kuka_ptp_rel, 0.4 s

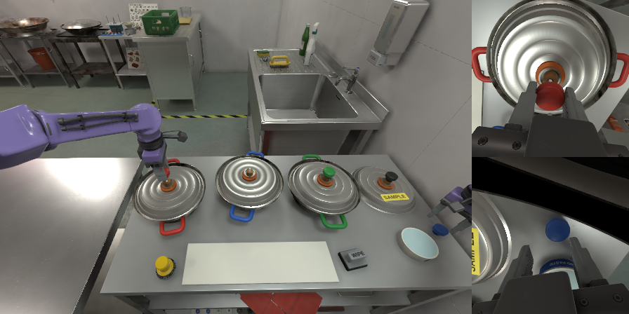R joints 97 77 58 52 -48 -86 60, 434 -695 69, 0 0 -100, -89 -46 0, 54. L joints 124 24 34 78 -26 -75 144, 593 222 172, 0 0 -100, 100 8 0, 38. Torso joints 762. Base. Camera 132 -4 681, 72 -3 -70, -4 -100 0

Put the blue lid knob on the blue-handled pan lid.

R: PTP_REL {A1 -0.52, A2 -0.58, A3 -0.43, A4 -1.55, A5 1.10, A6 0.23, A7 -1.28}
L: PTP_REL {A1 0.03, A2 -0.05, A3 0.00, A4 0.03, A5 0.00, A6 0.00, A7 0.06}
L: GRIP(0.0)
